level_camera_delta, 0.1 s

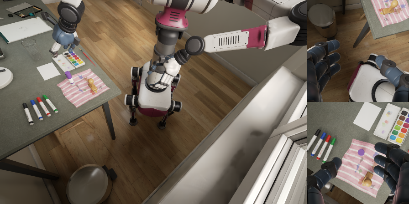R -358 468 554, -50 86 9, 27 5 96, 55, tips 0 -37 145, 23 36 146, 0 36 146, -23 36 146. L 72 498 465, -61 78 -10, -34 -14 93, 60, tips 0 40 145, 23 -38 147, 0 -38 147, -23 -38 147. Camera 718, 12 83 55, 99 -15 0

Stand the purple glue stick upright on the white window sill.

R505526505501483510501t500499500i500500500m500500500r500500500 L494529510494514507500t500500500i500500500m500500500r500500500
